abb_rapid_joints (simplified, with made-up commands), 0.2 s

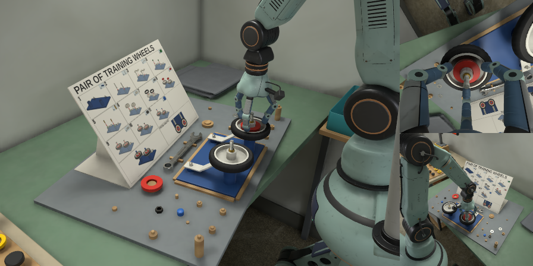R joints 16 -1 138 5 33 -51, 271 -84 129, 1 0 -100, 86 52 0, 62, tips 0 -38 147, 35 20 147, -34 20 147. Torso joints 240. Base. Camera 35 789 644, 35 -77 -53, -91 -42 0
MoveAbsJ [16.4,-0.7,138.3,4.7,33.1,-51.3], v10, fine, tool0;
g_MoveTo 62.4;
Set_thumb [0.0,-38.2,146.5];
Set_index [34.6,19.9,146.6];
Set_middle [-34.1,19.9,146.5];
Set_torso [240.2];
Set_base [0.0,0.0,0.0];

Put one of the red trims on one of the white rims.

MoveAbsJ [16.4,-1.3,138.1,4.6,33.9,-51.1], v30, fine, tool0;
g_MoveTo 63.3;
Set_thumb [0.0,-39.2,146.8];
Set_index [33.6,19.9,146.6];
Set_middle [-34.1,19.0,146.5];
Set_base [-0.1,0.2,0.0];
